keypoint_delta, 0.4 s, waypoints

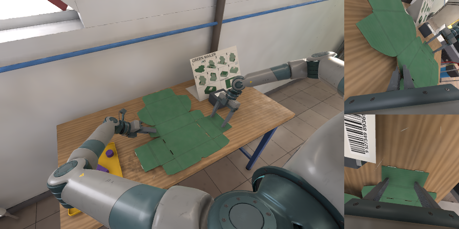R 263 744 704, -33 93 -19, 51 0 -86, 90. L -133 718 603, 66 64 39, 74 -65 -19, 10. Base. Camera 762, -2 70 72, 100 3 0

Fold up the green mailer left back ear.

R502516497500500509500500498 L503502487494513489510490500 B500500500
